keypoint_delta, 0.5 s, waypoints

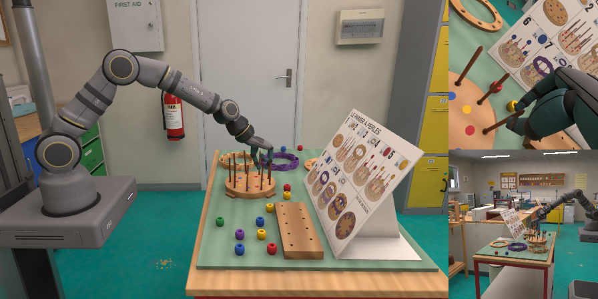R 111 378 898, 4 100 3, 100 -3 -6, 4, tips 12 27 104, 13 50 105, 6 37 58. Base. Camera 495, -1 33 94, 100 3 0

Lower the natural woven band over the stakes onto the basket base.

R500486501496499500505499499t500499500i499504500m500500503 B500500500
